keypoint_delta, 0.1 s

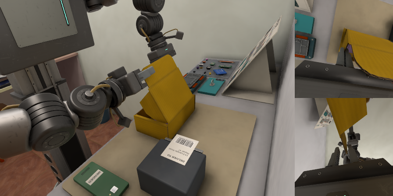R -24 185 488, 59 0 81, -73 43 54, 27. L 63 272 629, 30 93 -22, -57 -1 -82, 2. Base. Camera 404, -5 48 88, 99 11 0

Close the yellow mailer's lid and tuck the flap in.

R500500500494504504506497495 L501501500501500504496500497 B500500500
